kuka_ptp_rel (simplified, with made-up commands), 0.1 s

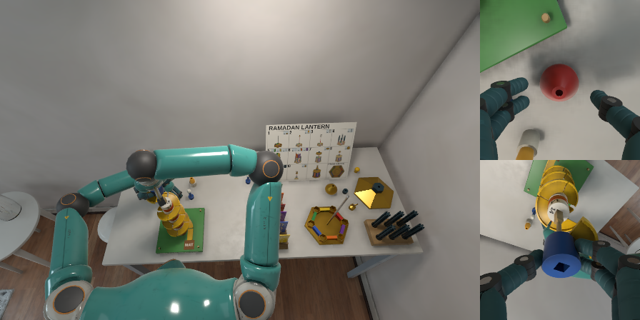R joints 137 44 -65 104 108 -92 -23, 381 53 414, 28 17 -94, -50 87 1, 31, tips 0 -25 145, 12 24 146, -12 24 147. L joints 95 46 -79 84 -95 78 119, 547 114 50, 2 -1 -100, 49 87 0, 70, tips 0 43 145, 12 -43 147, -12 -43 147. Torso joints 434. Base. Camera -16 -199 1112, 57 -2 -82, -6 -100 -1

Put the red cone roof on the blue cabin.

R: PTP_REL {A1 -0.91, A2 0.02, A3 -0.39, A4 1.23, A5 -0.93, A6 0.79, A7 0.68}
R: GRIP(16.8)
L: PTP_REL {A1 -0.61, A2 -0.60, A3 -0.28, A4 -0.77, A5 -0.51, A6 -0.66, A7 -0.22}
L: GRIP(61.8)
L: SET_thumb({thumb_x 0.0, thumb_y -3.0, thumb_z 0.0})
L: SET_index({index_x 0.0, index_y 2.3, index_z 0.0})
L: SET_middle({middle_x 0.0, middle_y 2.3, middle_z 0.0})
